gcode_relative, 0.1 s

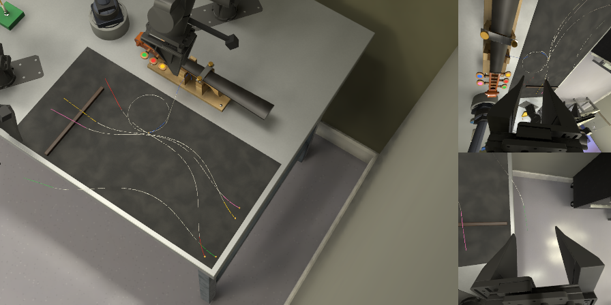R 317 -308 110, 54 11 -84, 66 -67 34, 75. L 274 108 157, 14 -36 -92, 70 -62 35, 38. Camera 932 -60 1290, -35 16 -92, 35 93 3

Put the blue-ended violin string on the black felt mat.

T2 G91 G1 X-2.6 Y0.7 Z-4.5 A0.5 B1.6 C4.5 S32.2
